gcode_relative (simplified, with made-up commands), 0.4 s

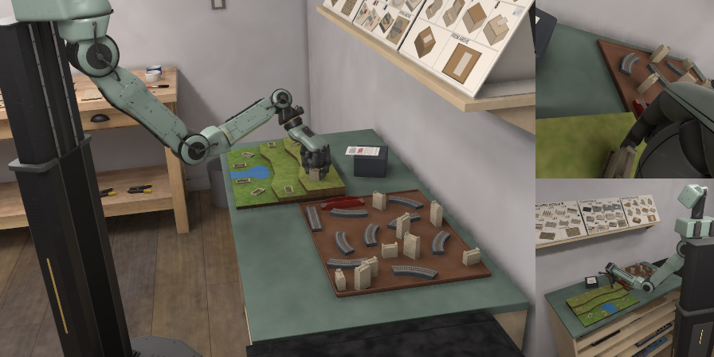R 584 398 71, 0 -1 -100, 93 -38 0, 24, tips 20 26 148, 20 84 150, 8 54 76, -14 51 68. Base. Camera 983 -1353 876, -28 86 -42, 96 28 -6

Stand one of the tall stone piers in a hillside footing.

G91 G1 X12.6 Y-24.4 Z34.9 A0.0 B-0.1 C-0.9 S30.5
M100 (thumb) -0.1 -1.8 0.0
M100 (index) 0.0 4.4 -0.1
M100 (middle) 0.0 -1.6 11.3
M100 (ring) 0.0 -1.5 9.8
